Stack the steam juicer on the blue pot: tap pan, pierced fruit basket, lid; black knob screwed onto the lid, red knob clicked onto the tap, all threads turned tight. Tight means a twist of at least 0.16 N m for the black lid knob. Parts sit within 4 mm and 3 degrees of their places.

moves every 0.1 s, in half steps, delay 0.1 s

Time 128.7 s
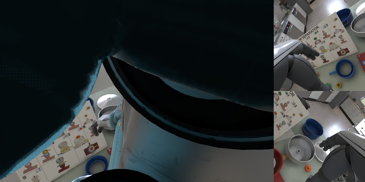C535 R504621420500600500413500549096t515488623i521606624m504606625e596563392 L477619343500600500587500450096t515512623i521394624m504394625e494580258

hold
Le484498501
Le457494504
Le440490507
Le436486510
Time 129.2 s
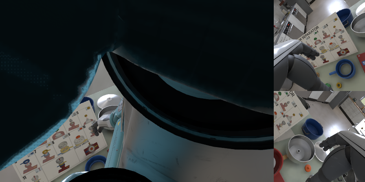C535 R504621420500600500413500549096t515488623i521606624m504606625e596563392 L478619343500600500587500450096t515512623i521394624m504394625e490580258

Le439484511
hold
hold
hold
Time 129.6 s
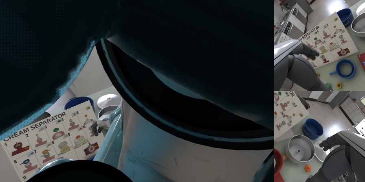C535 R504621420500600500413500549096t515488623i521606624m504606625e596563392 L477620343500600500587500451096t515512623i521394624m504394625e478577260

Le494496502
B497498503
B493495506
B488491509
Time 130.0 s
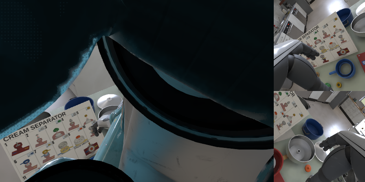C535 R504621419500600500413500549096t515488623i521606624m504606625e596563392 L478620343500600500587500451096t515512623i521394624m504394625e478577260

B484488512
B481486515
B478483518
B474480522
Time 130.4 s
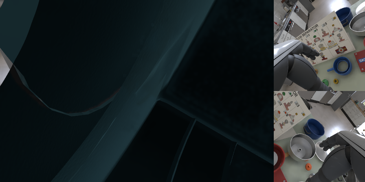C535 R510621419500600500411500545096t515488623i521606624m504606625e602563396 L487620342500600500589500455096t515512623i521394624m504394625e492577259

B471478525
B467475527
B464472529
B461470532
